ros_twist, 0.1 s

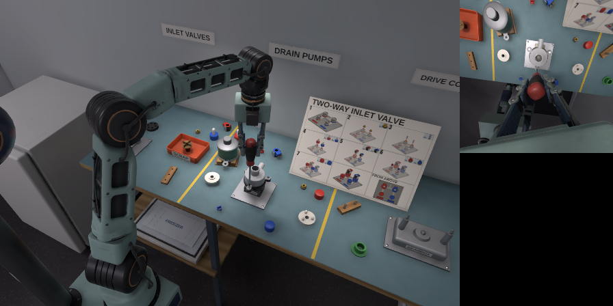R 484 -138 247, 1 1 -100, 40 -92 -1, 33. Base. Camera -159 -410 868, 65 35 -68, 46 -89 -2

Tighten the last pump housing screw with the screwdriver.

twist: {linear: {x: -0.004, y: 0.008, z: 0.007}, angular: {x: -0.01, y: -0.01, z: 2.09}}
gripper: {position: 0.000}
cmd_vel: {linear: {x: 0.000, y: 0.000}, angular: {z: 0.00}}
